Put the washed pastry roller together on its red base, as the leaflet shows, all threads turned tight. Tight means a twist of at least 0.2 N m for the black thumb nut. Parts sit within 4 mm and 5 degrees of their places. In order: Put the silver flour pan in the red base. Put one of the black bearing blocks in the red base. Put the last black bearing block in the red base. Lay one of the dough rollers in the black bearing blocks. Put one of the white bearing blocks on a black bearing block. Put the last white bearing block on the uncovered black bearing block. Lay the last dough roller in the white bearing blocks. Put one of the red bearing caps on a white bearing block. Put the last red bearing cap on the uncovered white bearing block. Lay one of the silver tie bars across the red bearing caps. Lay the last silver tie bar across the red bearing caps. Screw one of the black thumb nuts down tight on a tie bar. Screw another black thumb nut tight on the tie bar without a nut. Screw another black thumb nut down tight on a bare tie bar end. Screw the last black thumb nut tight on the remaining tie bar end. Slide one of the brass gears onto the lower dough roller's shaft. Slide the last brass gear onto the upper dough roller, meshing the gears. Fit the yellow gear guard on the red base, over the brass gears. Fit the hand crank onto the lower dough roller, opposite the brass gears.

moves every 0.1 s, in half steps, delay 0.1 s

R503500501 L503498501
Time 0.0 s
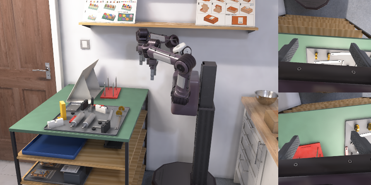C520 R503617747500600500485500401110e561584797 L522627687500600500483500401110e564589625

B501501503
B502503510
R502498499 B503507520
B505511530
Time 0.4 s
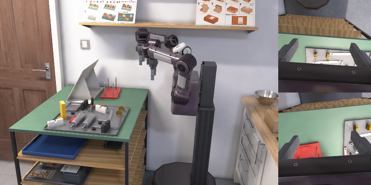C520 R502617745500600500487500401110e560584796 L522627685500600500486500401110e565589624

B507514539
B509517547
L501500497 B510519555
B511522562
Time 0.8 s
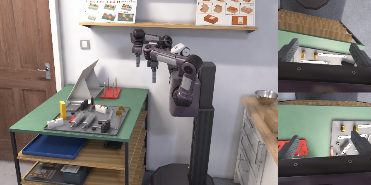C520 R494617723500600500502500400110e542584782 L523627667500600500501500400110e575589613

B511524567
B512525572
B512526576
B513527577
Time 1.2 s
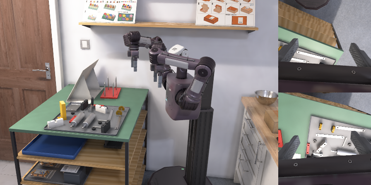C520 R489617695500600500521500402110e528584766 L528627645500600500520500402110e587589604

B513528578
B513528577
B513527575
B512525572
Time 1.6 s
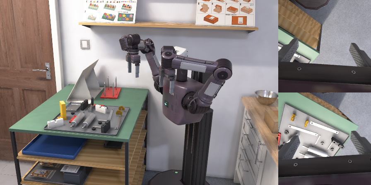C520 R490617659500600500544500410110e511584737 L540627620500600500543500410110e608589595

B511524568
B510522563
B510520556
B509517549
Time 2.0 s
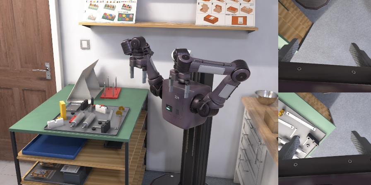C520 R498617630500600500562500421110e502584710 L555627602500600500560500420110e627589591

B507514540
B505510531
B504507522
B502504512
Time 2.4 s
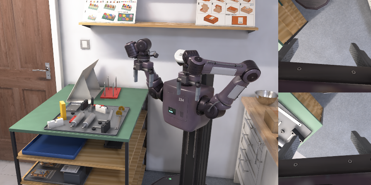C520 R506617614500600500570500429110e500584692 L565627593500600500569500428110e639589591

hold
hold
B500500500
R501492502e499492496 L501492502e497492499
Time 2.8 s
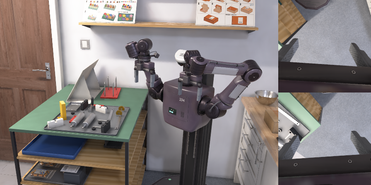C520 R506617613500600500571500430110e500584689 L566627593500600500570500429110e641589591

R503478501e499478496 L503478501e497478499
R501462502e499466498 L503462501e497464499
R501450504e497462497 L501450504e499460498
R501448504e495462497 L501448504e501460497
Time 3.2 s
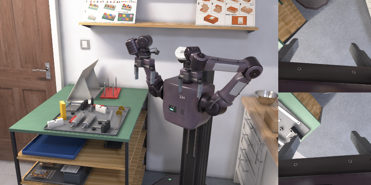C520 R506611612500600500571500430110e500579689 L566621592500600500570500429110e641584591

R501454504e497460497 L501452502e499460498
R501460502e499460498 L501458502e497458499
R501460502e499460498 L501460502e497458499
R501460502e499460498 L501460504e498458501
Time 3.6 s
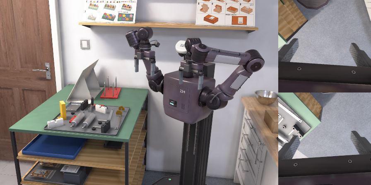C520 R506600613500600500571500430110e499570689 L566611592500600500570500429110e642575591

R501464504e501460497 L501462504e496458499
R501476504e503462497 L501474504e492458501
hold
hold
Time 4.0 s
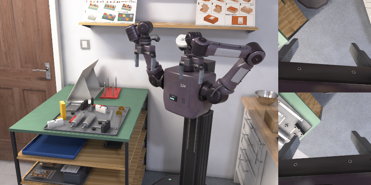C520 R506594613500600500571500430110e500561689 L566604593500600500570500429110e641565591

hold
hold
hold
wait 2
R505500503501502496500
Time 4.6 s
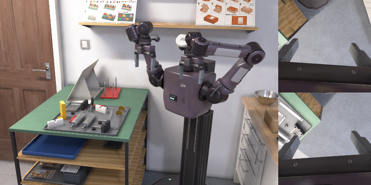C520 R506594613500600500571500430110e500561689 L566605593500600500570500429110e641566591

R509504501501504491500
R513506502502506489500e477510493
R518508502503508484500e470516493
R520508502504510480500e468518494
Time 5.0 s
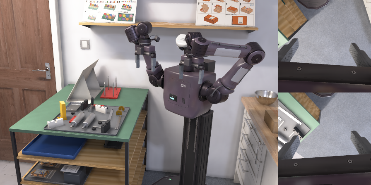C520 R508595612506600501569497428110e497562689 L566604593500600500570500429110e641566591

R522508503505512477500e464522493
R525506506506514475500e458526495
R528504507509516472500e454530494
R528500507511518469500e452534495
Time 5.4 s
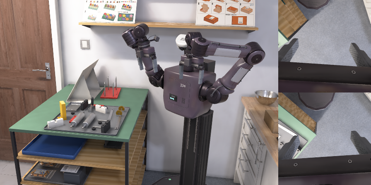C520 R513597613523597504561489421110e490567688 L566605592500600500570500429110e641566591

R527498510513520468500e448540496
R523492513516522465500e445548500
R520486514517522463500e446552503
R517482518521524461500e445558506
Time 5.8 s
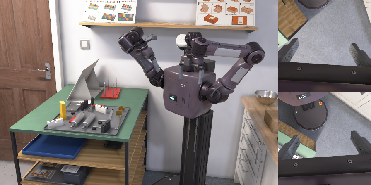C520 R519597614547588508544485412110e479575688 L566605592500600500570500429110e641566591

R509478520523528463500e446564510
R501474523527530461500e450570515
R494470525529530461500e451574519
R486468526531530462500
